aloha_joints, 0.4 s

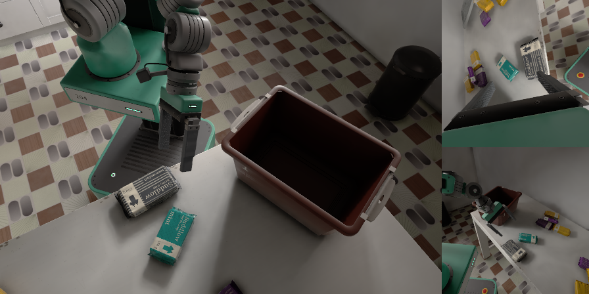R joints -78 -29 49 108 44 33 92, 331 300 147, 60 2 -80, -56 -71 -43, 110. Torso joints 444. Camera 663 499 769, -52 -14 -84, -28 96 1
[-1.367, -0.504, 0.862, 1.877, 0.762, 0.577, 1.611, 1.00, 0.444]

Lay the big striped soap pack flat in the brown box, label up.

[-1.241, -0.205, 0.857, 1.701, 0.853, 0.679, 1.387, 1.00, 0.444]
